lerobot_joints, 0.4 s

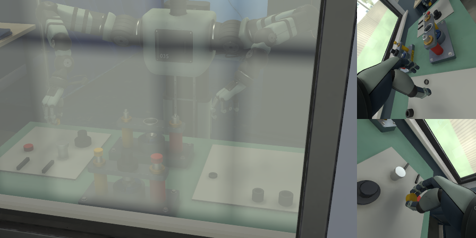R joints 145 71 27 126 52 24 -36, 450 -349 94, 0 -1 -100, 99 -17 0, 19, tips 13 21 105, 20 52 106, 5 53 105, -8 35 48. L joints 146 64 37 117 41 -21 -87, 452 247 172, 0 0 -100, -59 81 0, 56, tips 12 -5 105, 20 -73 105, 5 -73 105, -9 -34 55. Torso joints 737. Base. Camera 1944 450 844, -88 -21 -42, -23 97 -1
{"right_j1.pos": 145.2, "right_j2.pos": 70.7, "right_j3.pos": 26.8, "right_j4.pos": 126.0, "right_j5.pos": 52.1, "right_j6.pos": 24.1, "right_j7.pos": -36.4, "right_grip.pos": 23, "right_thumb_x.pos": 13.0, "right_thumb_y.pos": 21.0, "right_thumb_z.pos": 104.6, "right_index_x.pos": 19.9, "right_index_y.pos": 51.6, "right_index_z.pos": 105.8, "right_middle_x.pos": 5.0, "right_middle_y.pos": 52.7, "right_middle_z.pos": 105.1, "right_ring_x.pos": -8.3, "right_ring_y.pos": 35.0, "right_ring_z.pos": 48.0, "left_j1.pos": 146.0, "left_j2.pos": 64.3, "left_j3.pos": 36.8, "left_j4.pos": 116.6, "left_j5.pos": 40.7, "left_j6.pos": -21.0, "left_j7.pos": -87.0, "left_grip.pos": 69, "left_thumb_x.pos": 12.3, "left_thumb_y.pos": -4.7, "left_thumb_z.pos": 104.7, "left_index_x.pos": 20.0, "left_index_y.pos": -73.1, "left_index_z.pos": 105.3, "left_middle_x.pos": 4.9, "left_middle_y.pos": -73.5, "left_middle_z.pos": 105.5, "left_ring_x.pos": -8.5, "left_ring_y.pos": -33.6, "left_ring_z.pos": 55.0, "t1.pos": 736.6, "forward.pos": 0.0, "left.pos": 0.0, "turn_left.pos": 0.0}

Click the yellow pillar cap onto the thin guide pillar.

{"right_j1.pos": 146.3, "right_j2.pos": 63.8, "right_j3.pos": 31.7, "right_j4.pos": 129.7, "right_j5.pos": 48.4, "right_j6.pos": 15.2, "right_j7.pos": -41.0, "right_grip.pos": 5, "right_thumb_x.pos": 14.5, "right_thumb_y.pos": 36.5, "right_thumb_z.pos": 100.7, "right_index_x.pos": 18.7, "right_index_y.pos": 43.3, "right_index_z.pos": 103.3, "right_middle_x.pos": 4.8, "right_middle_y.pos": 46.6, "right_middle_z.pos": 102.9, "right_ring_x.pos": -8.3, "right_ring_y.pos": 35.4, "right_ring_z.pos": 47.5, "left_j1.pos": 146.0, "left_j2.pos": 64.3, "left_j3.pos": 36.8, "left_j4.pos": 116.6, "left_j5.pos": 40.7, "left_j6.pos": -21.0, "left_j7.pos": -87.0, "left_grip.pos": 70, "left_thumb_x.pos": 12.4, "left_thumb_y.pos": -3.9, "left_thumb_z.pos": 104.6, "left_index_x.pos": 20.0, "left_index_y.pos": -73.0, "left_index_z.pos": 105.3, "left_middle_x.pos": 4.9, "left_middle_y.pos": -73.7, "left_middle_z.pos": 105.5, "left_ring_x.pos": -8.5, "left_ring_y.pos": -33.5, "left_ring_z.pos": 54.9, "t1.pos": 736.7, "forward.pos": 0.0, "left.pos": -0.1, "turn_left.pos": 0.0}
